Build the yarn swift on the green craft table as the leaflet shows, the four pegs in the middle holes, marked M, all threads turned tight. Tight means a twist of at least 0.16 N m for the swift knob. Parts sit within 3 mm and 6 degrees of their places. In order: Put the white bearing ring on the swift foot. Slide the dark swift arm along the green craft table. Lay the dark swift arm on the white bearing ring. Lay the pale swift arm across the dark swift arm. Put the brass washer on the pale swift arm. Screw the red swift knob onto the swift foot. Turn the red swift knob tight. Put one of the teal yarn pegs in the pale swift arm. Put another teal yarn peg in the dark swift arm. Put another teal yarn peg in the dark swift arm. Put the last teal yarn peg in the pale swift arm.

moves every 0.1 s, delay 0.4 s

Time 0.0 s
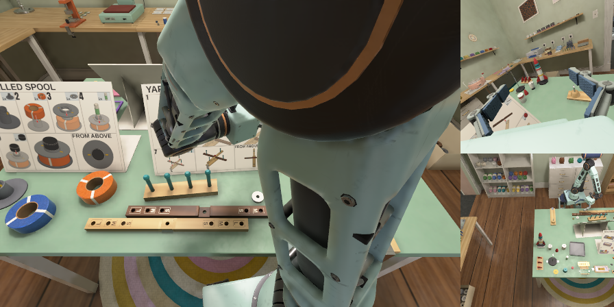C547 R537569362586507551550509414138e511500277

hold
B496499500
B486495500
B473491500
B460487500
B450484500
B444481500
B442481500
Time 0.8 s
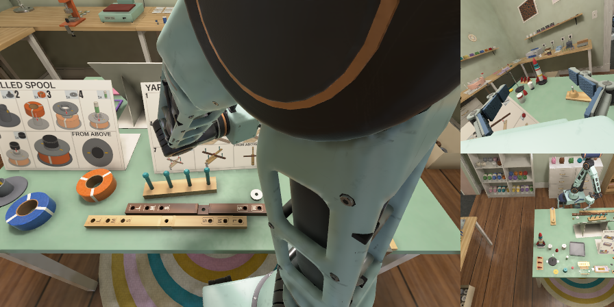C547 R537569361586507550550509414138e510500278

B443481500
B449483500
B457486500
B468490500
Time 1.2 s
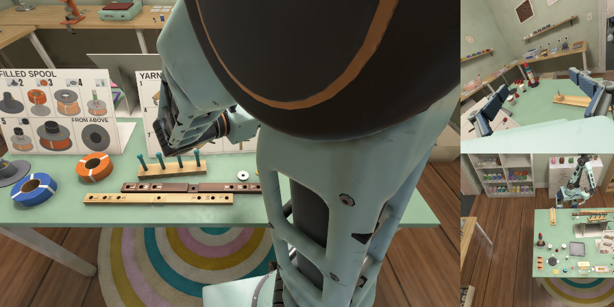C547 R537569361586507550550509414138e509500280

B482494500
hold
hold
hold
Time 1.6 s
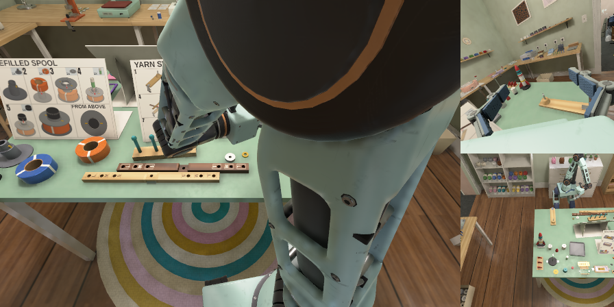C547 R537569362586507551550509414138e510500279

hold
hold
hold
R500503503505500505460
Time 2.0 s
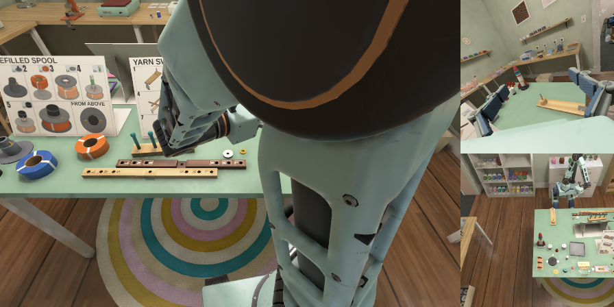C547 R537569362586507551550509414138e511500277

R501506507511500512460
R501511513520500522460
R501515518528500531460
R499518521532502536460
R498520521533505540460
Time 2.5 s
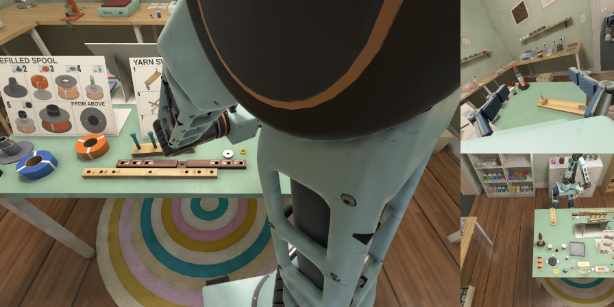C547 R537569362586508551550513414138e511500277

R496520519531507540468
R495520518530508541500
R493520517529511541500
R492520515528513542500
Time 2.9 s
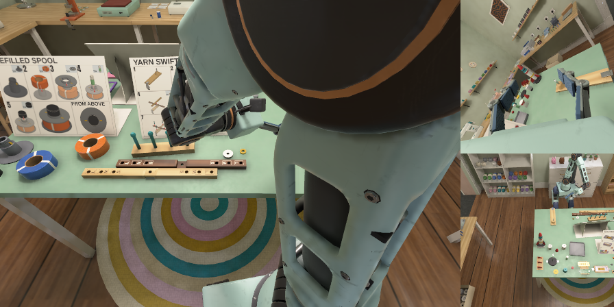C547 R537576369580522555532562428092e515499277

R491520514526515542500
R491520513524517543500
R488520512522519543500
R487520511520521543500
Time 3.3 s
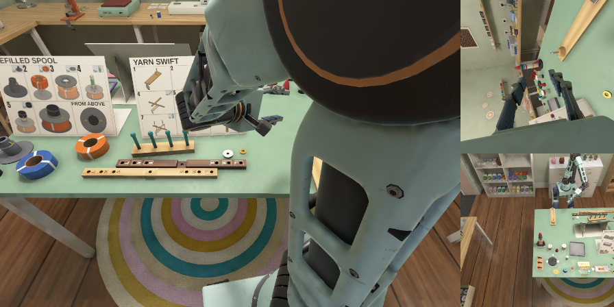C547 R535584377569541560476591466060e518499277

R487519509517523543500
R486519508516525543500
R485518507514527542500
R484517506511528542500
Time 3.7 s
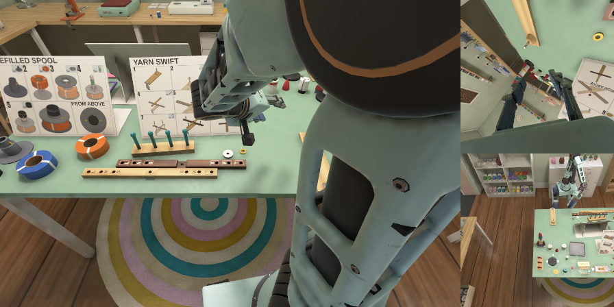C547 R531593383554557562422562511060e520499277

R484516504508529541500
R483516503507531541500
R482516502504532540500
R482516501502533540500
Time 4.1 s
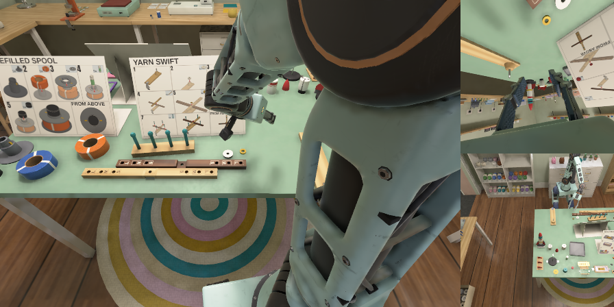C547 R525601387537570561415499552060e520499278

R482514500499534540500
R481513498497535539500
R481512497494535537500
R481512496492535535500
